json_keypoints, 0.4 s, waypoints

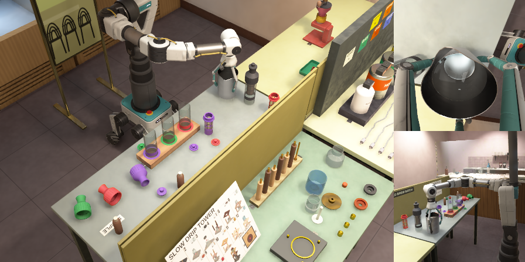R 606 92 66, 0 0 -100, -95 30 0, 99, tips 0 -55 200, 48 28 199, -48 28 199. Base. Camera 1649 -1283 1546, -46 50 -73, 74 67 -1
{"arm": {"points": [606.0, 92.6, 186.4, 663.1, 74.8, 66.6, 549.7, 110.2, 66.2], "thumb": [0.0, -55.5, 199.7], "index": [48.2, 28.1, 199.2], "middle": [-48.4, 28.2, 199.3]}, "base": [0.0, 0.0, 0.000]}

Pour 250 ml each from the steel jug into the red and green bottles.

{"arm": {"points": [606.1, 92.8, 184.2, 654.8, 77.3, 64.4, 558.0, 107.6, 64.0], "thumb": [0.0, -22.6, 194.5], "index": [6.1, 3.9, 190.1], "middle": [-5.7, 3.8, 190.1]}, "base": [0.0, 0.1, 0.000]}
